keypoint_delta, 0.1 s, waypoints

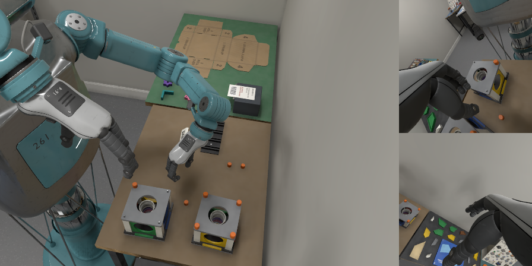R -146 405 298, 0 100 0, 92 0 -38, 96, tips 15 -12 123, 21 106 124, 4 106 125. L -29 785 526, -1 100 0, 70 0 72, 36, tips 15 -21 125, 21 -72 126, 4 -72 125. Base. Camera 997, 2 76 65, 100 -3 0

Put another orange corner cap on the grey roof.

R500501500500499501500500500 L509586500487500504516501494t500500500i500501500m500500500 B500500500
